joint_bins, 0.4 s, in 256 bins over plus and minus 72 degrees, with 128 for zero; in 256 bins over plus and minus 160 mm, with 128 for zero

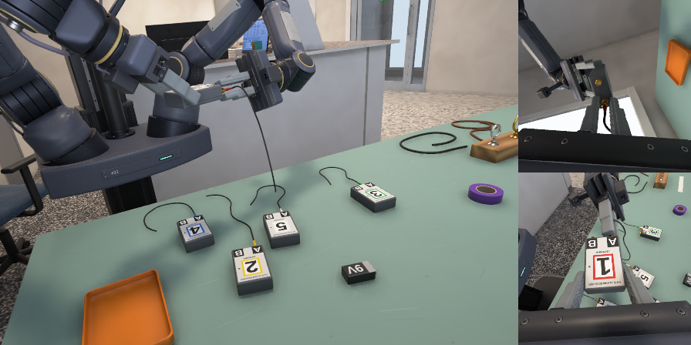R joints -6 37 8 79 26 69 82, 504 3 279, -16 73 -66, 98 21 0, 54. L joints 37 40 31 103 62 62 -67, 501 91 272, 21 -98 0, 36 7 -93, 14. Torso joints 502. Camera 1022 -207 362, -76 52 -40, 59 80 -9

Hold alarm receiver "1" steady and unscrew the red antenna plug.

128 128 128 128 128 128 128 104 129 128 129 128 127 127 119 5 128
